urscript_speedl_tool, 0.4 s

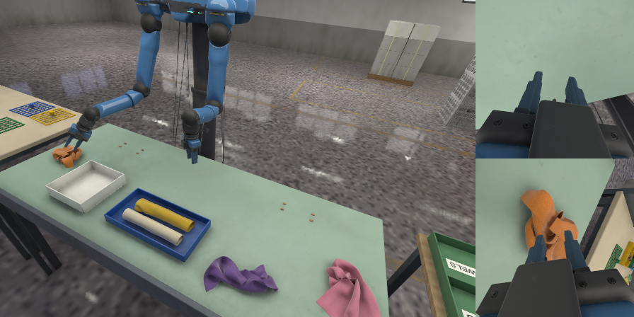R -839 733 1045, -60 77 -22, -73 -63 -26, 32. L -173 683 930, 0 100 0, -57 0 82, 40. Base. Camera 824, 5 58 81, 100 -8 0

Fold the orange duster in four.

speedl(in_tool([-0.006, 0.001, 0.066, 0.00, 0.00, 0.00]), a=5) # right
rq_move(169) # right
speedl(in_tool([0.000, 0.000, 0.000, 0.00, 0.00, 0.00]), a=5) # left
rq_move(147) # left
set_base([0.000, 0.000, 0.000])
